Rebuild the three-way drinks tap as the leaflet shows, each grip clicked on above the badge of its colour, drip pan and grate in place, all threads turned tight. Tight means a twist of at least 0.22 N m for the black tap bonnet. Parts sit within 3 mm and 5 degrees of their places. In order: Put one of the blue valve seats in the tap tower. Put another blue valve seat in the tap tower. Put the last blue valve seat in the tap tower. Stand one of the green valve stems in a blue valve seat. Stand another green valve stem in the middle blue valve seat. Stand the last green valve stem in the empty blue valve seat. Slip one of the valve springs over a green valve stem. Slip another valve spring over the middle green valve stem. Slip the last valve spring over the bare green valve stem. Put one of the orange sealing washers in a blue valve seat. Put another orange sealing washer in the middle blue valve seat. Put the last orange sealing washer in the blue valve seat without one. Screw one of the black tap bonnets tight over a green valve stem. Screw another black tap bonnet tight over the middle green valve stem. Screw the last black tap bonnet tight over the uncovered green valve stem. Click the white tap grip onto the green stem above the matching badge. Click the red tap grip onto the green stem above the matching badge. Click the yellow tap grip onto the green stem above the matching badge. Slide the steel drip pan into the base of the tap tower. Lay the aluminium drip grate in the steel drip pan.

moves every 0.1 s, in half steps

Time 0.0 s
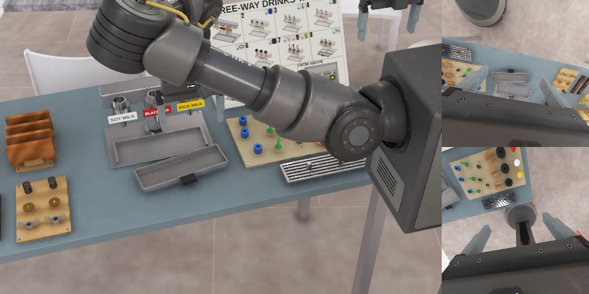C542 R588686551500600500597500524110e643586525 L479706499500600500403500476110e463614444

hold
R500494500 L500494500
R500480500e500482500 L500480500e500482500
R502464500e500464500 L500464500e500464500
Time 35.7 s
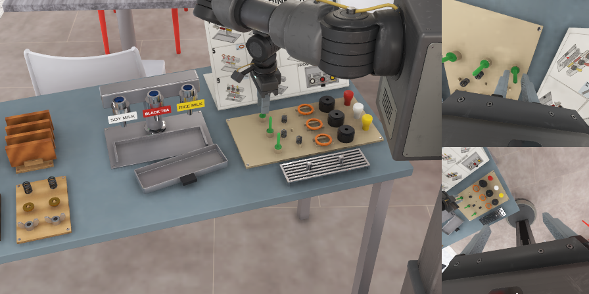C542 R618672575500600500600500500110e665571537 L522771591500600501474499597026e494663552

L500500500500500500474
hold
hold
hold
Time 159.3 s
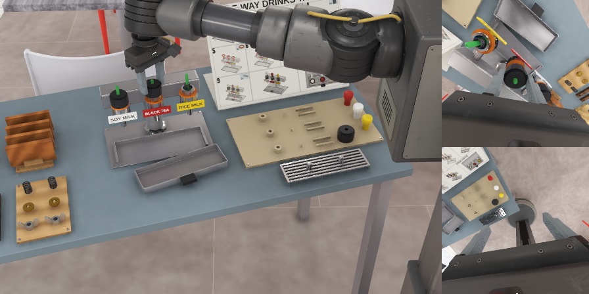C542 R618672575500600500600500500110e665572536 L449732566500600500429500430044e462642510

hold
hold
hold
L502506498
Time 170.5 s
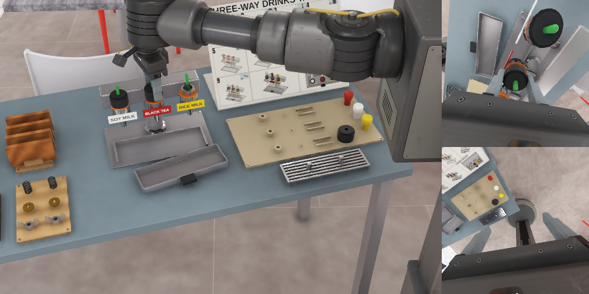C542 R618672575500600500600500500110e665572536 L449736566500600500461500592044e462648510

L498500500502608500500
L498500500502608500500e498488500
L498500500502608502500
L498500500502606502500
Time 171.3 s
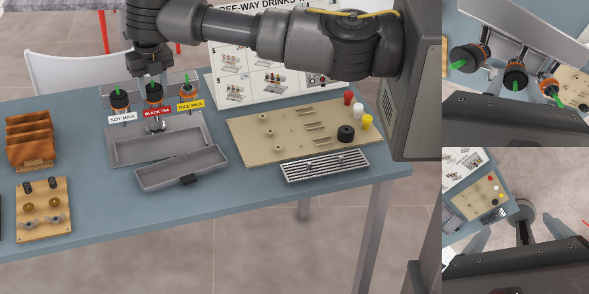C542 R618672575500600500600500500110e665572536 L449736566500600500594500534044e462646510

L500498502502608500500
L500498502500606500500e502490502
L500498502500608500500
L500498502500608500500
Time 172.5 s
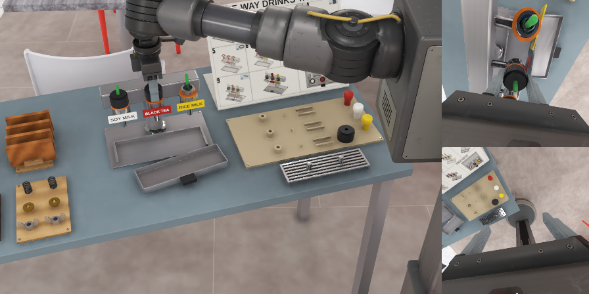C542 R618672575500600500600500500110e665572536 L449736566500600500523500403044e462643511

hold
hold
hold
L502500500500492500500
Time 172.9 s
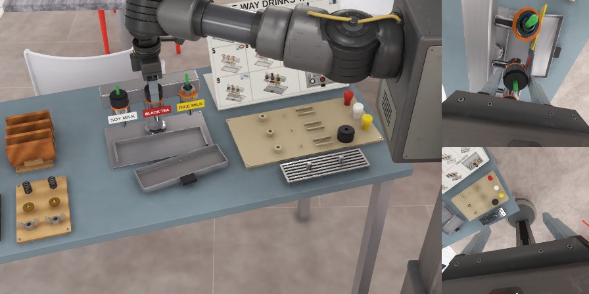C542 R618672575500600500600500500110e665572536 L449736566500600500524500403054e462643511

L502500500500454500500
L500498498500414500500
L500498498500398500500
L500500500500394500500e500502500
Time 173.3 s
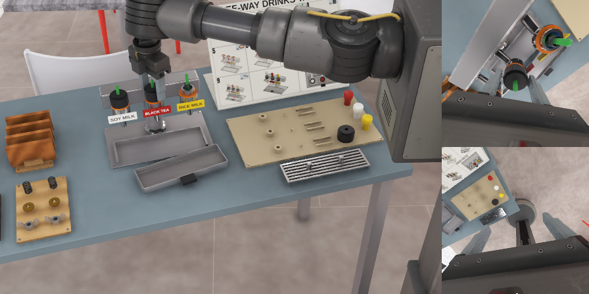C542 R618672575500600500600500500110e665572536 L449736566500600500576500435054e462644511

L500500500500392500500
L502498502500392500500
L500500500500392500500
L500500498500394500500
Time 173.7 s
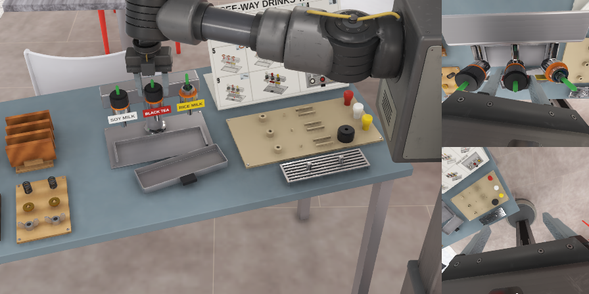C542 R618672575500600500600500500110e665572536 L449736566500600500600500510054e462645511

L500500498500394500500
L500500500500394500500
L500500500500392500500e502500498
L502498500500392500500
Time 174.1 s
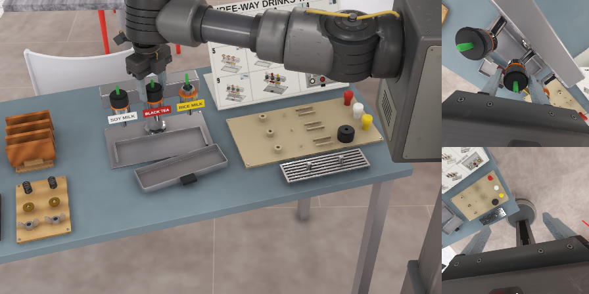C542 R618672575500600500600500500110e665572536 L449736566500600500562500579054e462646510

L502498500500392500500
L500500498500394500500
L500500500500394500500
L500500500500392500500
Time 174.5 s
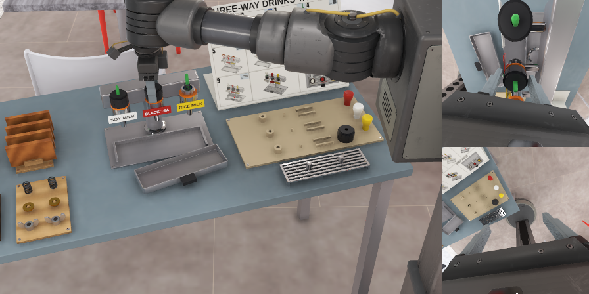C542 R618672575500600500600500500110e665572536 L449736566500600500487500599054e462647510

L500500500500392500500
L500500500500392500500e500500500
L502498500500392500500
L502498500500392498500
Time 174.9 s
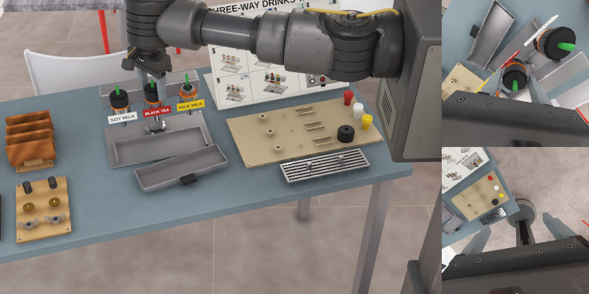C542 R618672575500600500600500500110e665572536 L449736566500600500419500559054e462648510

L500500498500394498500
L500500498500394500500
L500500500500392500500
L500500500500392500500
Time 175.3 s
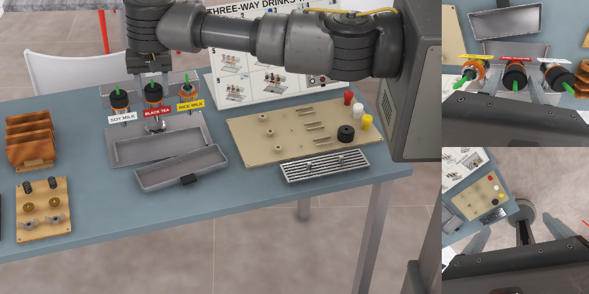C542 R618672575500600500600500500110e665572536 L449736566500600501402500482054e462650509

L502500500500394500500e500498500
L502500500500400500460
L500500500500438498460
L500502498500478498460
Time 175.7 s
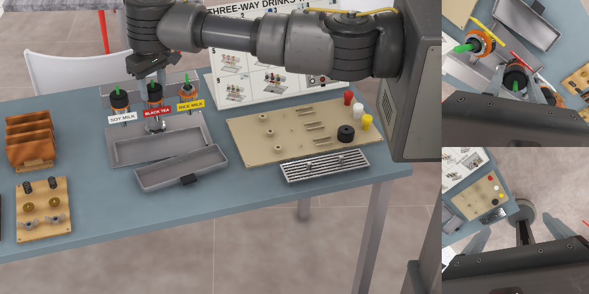C542 R618672575500600500600500500110e665572536 L449736566500600500427501431045e462650509

L500500500500498500460
L500500500500508500490
L500500500500544500490
L500500500500586502490
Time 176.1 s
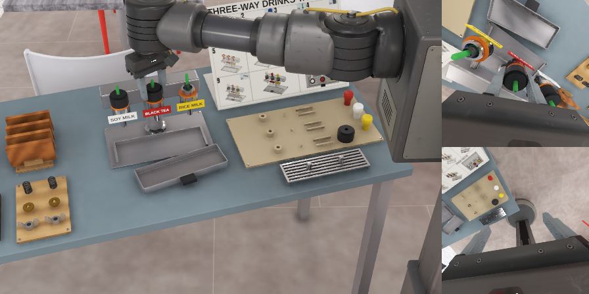C542 R618672575500600500600500500110e665572536 L449736566500600500414500449044e462650510

L500500500500604500500
L500500500500606500500
L500500500500608502500
L500500500500608502500e500492502
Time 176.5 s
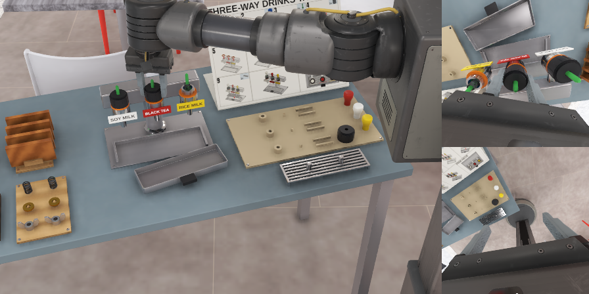C542 R618672575500600500600500500110e665572536 L449736566500600500404500527044e462650510

L500500500502608500500
L498500500502608500500
L498500500500606502500
L498500500502608502500
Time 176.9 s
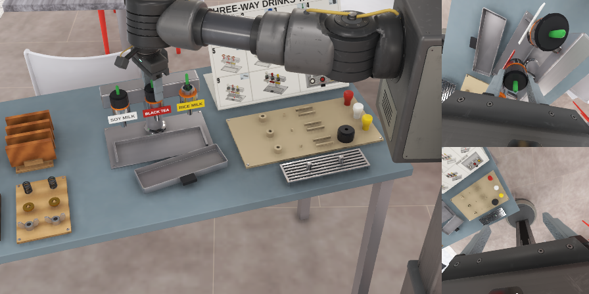C542 R618672575500600500600500500110e665572536 L449736566501600500452500588044e462648510

L498500500502608502500e498488498
L498500500502608502500
L498500500502608502500
L498500500502608500500
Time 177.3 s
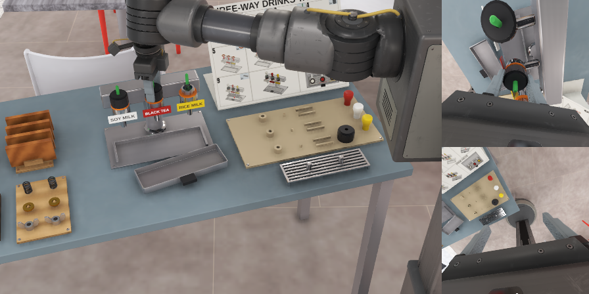C542 R618672575500600500600500500110e665572536 L449736566500600500531500595044e462647511

L498500500502608500500
L498498500502606500500
L498498500502606500500
L500498502502608500500
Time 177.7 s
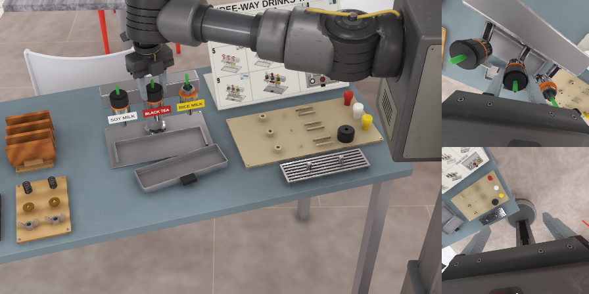C542 R618672575500600500600500500110e665572536 L449737566500600500590500544044e462646511

Re500500498 L500498502502608500500e500488500
L500498502502606500500
L500498500500606500500
L500498500500606500500
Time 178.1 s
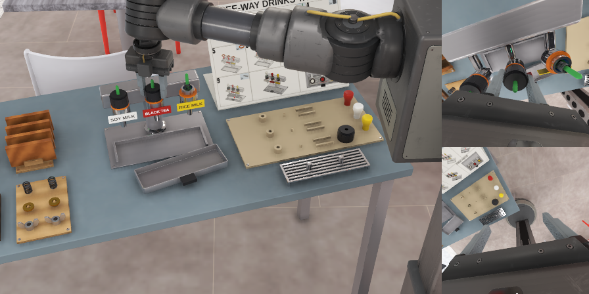C542 R618672575500600500600500500110e665572536 L449737566500600500594500466044e462644511

L500498500500608500500
L500498500500608500500
L500498500500608500500e503486505
L500498500500600500500
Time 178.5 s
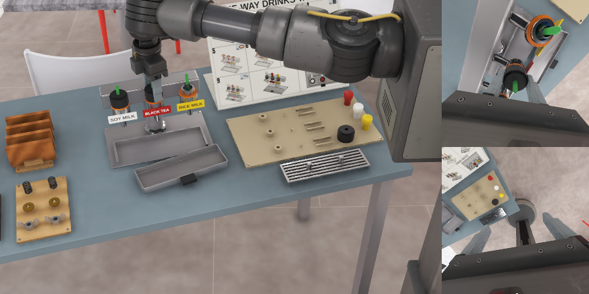C542 R618672575500600500600500500110e665572536 L449737566500600500541500409044e462643511

L500498500500564500500
L500498500500524500500
hold
hold
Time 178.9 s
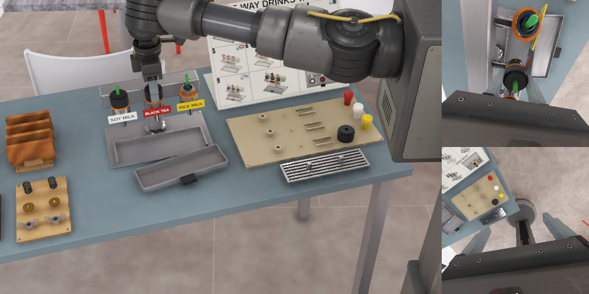C542 R618672575500600500600500500110e665572536 L449737566500600500523500403044e463642511

L500498500500498500510
hold
L500498500500500500500
hold
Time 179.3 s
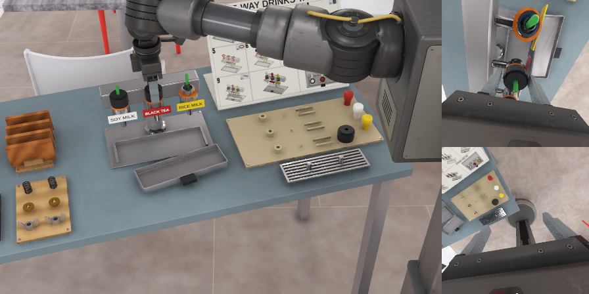C542 R618672575500600500600500500110e665572536 L449736566500600500523500403054e463642511

L500500498500492500500
L502500498500456500500
L502500498500418500500
L500498500500400500500
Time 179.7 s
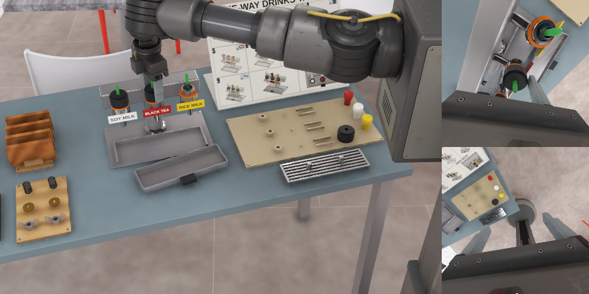C542 R618672575500600500600500500110e665572536 L449737566500600500560500420054e462643511

L500500500500396500500
L500500500500394500500
L500500500500394500500
L500498500500396500500
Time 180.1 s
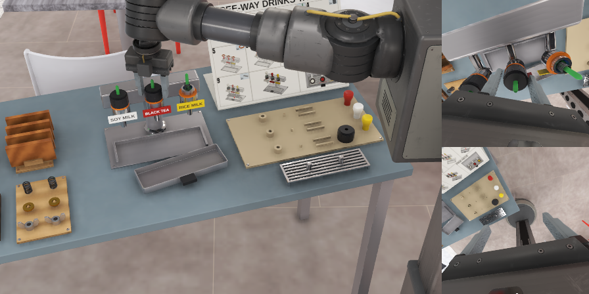C542 R618672575500600500600500500110e665572536 L449737566500600500599500487054e462645511

L500498500500396500500e500500500
L502500500500396500500
L502500500500396500500
L500500500500394500500
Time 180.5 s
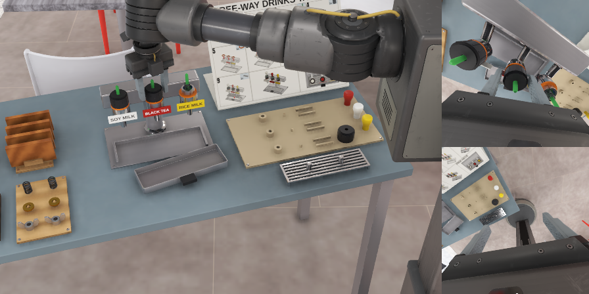C542 R618672575500600500600500500110e665572536 L449737566500600500579500561054e462646511

L500498500500394500500
L500498500500398500500
L500500500500396500500
L502500498500394500500
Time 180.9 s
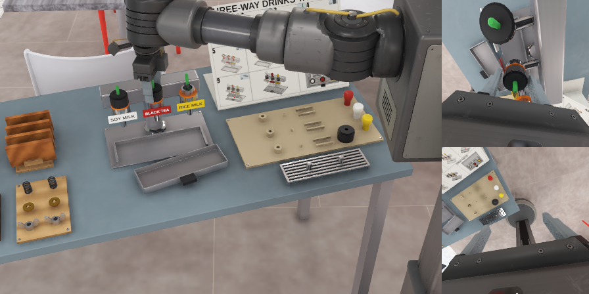C542 R618672575500600500600500500110e665572536 L449736566500600500513500599054e462647510

L502500500500396500500e500498500
L500500500500396500500
L500498500500398500500
L500498498500394500500
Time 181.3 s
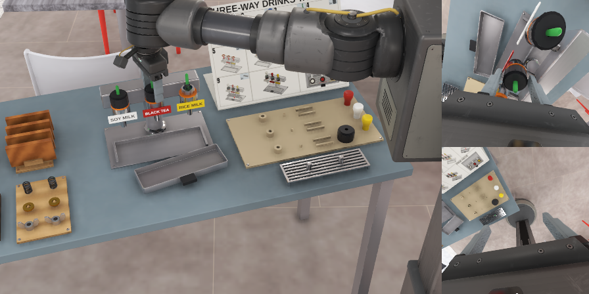C542 R618672575500600500600500500110e665572536 L449736566500600500440500580054e462648510

L500498500500394500500
L500500500500396500500
L502500500500396500500
L502500500500396498500
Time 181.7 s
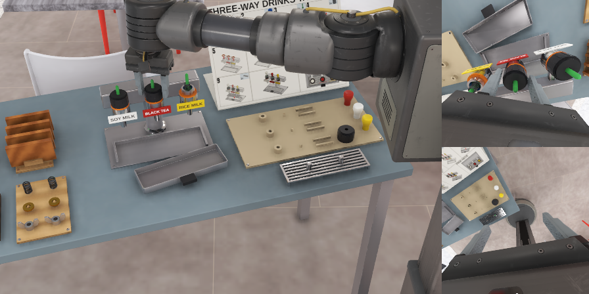C542 R618672575500600500600500500110e665572536 L449736566500600500401500513054e462649510

L500500500500402498460e500500498
L500500500500440500460
L502502500500478500460
L500502500500498500460
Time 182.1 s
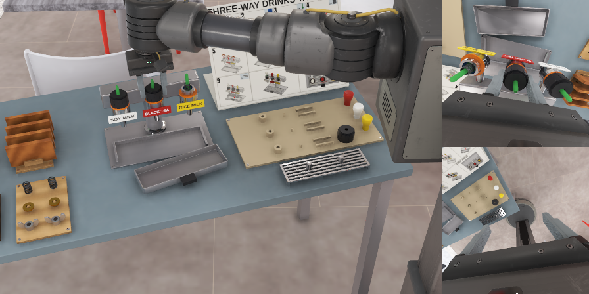C542 R618672575500600500600500500110e665572536 L449737566500600500403500476044e462650510

L500502500500508500490
L500502500500542500490
L500502500500580500490
L500502500500598500500
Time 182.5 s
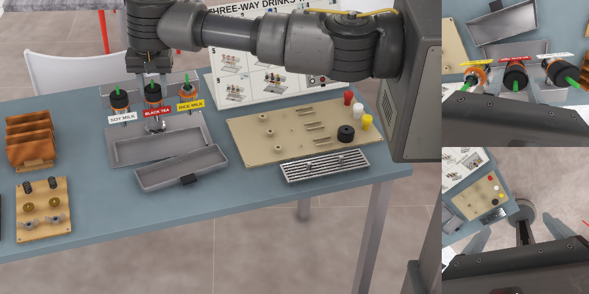C542 R618672575500600500600500500110e665572536 L449737566500600500401500515044e462649510

L500502500502600500500
L500502500502602500500
L498502500500602502500e502488500
L498502500500600502500
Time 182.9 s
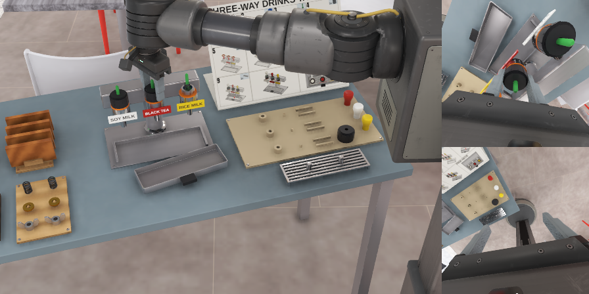C542 R618672575500600500600500500110e665572536 L449737566501600500439500579044e462648510

L498502500502602502500
L498502500502600502500
L498500500502600502500
L498500500502602502500
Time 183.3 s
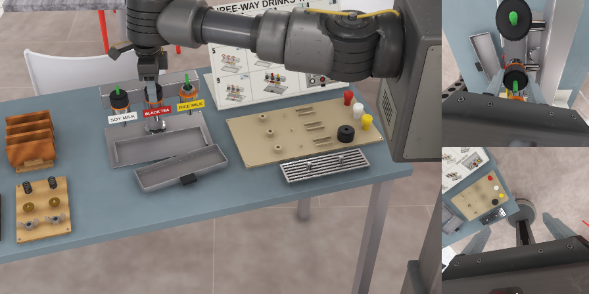C542 R618672575500600500600500500110e665572536 L449737566501600500509500600044e462647511

L498500500502602500500
L498500500502600500500
L498500500502600500500
L498500502502600500500e502486498
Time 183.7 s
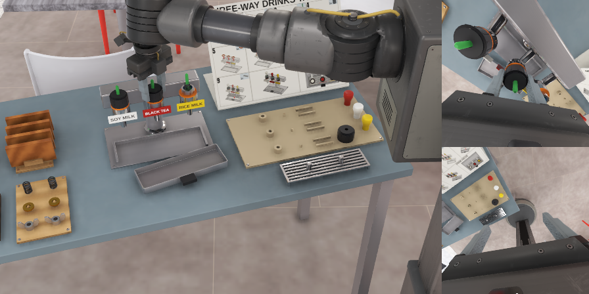C542 R618672575500600500600500500110e665572536 L449737566500600499575500566044e462647511

L500500502502600500500
L500500502502600500500
L500500502502592500500
L500500500502558500500
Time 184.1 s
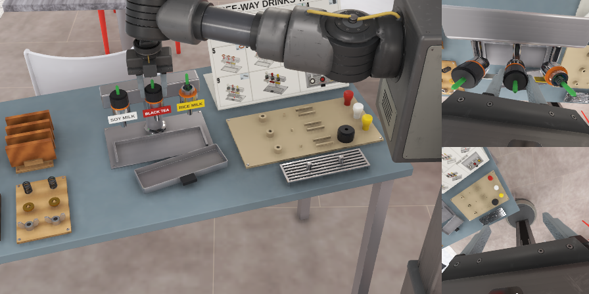C542 R618672575500600500600500500110e665572536 L449737566500600500600500505044e462645511

hold
L500500502500506500500
hold
L500500502500504500500
L500500502500506500500
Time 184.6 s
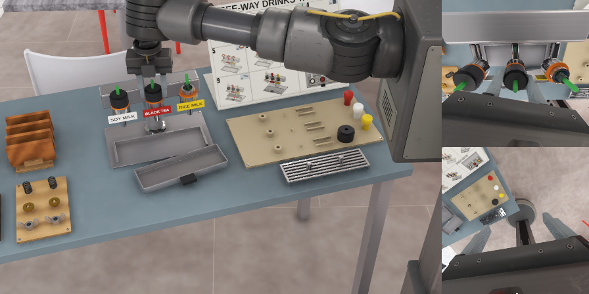C542 R618672575500600500600500500110e665572536 L449737565500600500600500501044e462645511

L500500502500516500500
L500500502500526500500
L500500502500522500500
hold
